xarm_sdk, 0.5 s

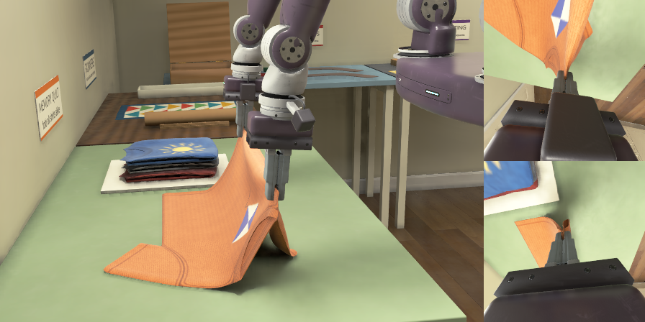R 470 -207 146, 8 0 -100, -100 0 -8, 4. L 472 223 148, 9 1 -100, -100 0 -9, 5. Base. Camera 620 1111 456, -11 -96 -27, -99 12 -3
right.set_servo_cartesian([469.7, -207.3, 146.3, -175.2, -0.1, -90.0])
right.set_gripper_position(39)
left.set_servo_cartesian([471.7, 223.0, 148.2, -174.8, 0.4, -90.1])
left.set_gripper_position(46)
base.move(0.0, 0.0, 0.0)

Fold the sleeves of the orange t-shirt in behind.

right.set_servo_cartesian([466.2, -207.4, 159.9, -174.3, -0.4, -90.0])
right.set_gripper_position(0)
left.set_servo_cartesian([468.8, 223.7, 161.3, -174.1, 0.3, -90.1])
left.set_gripper_position(19)
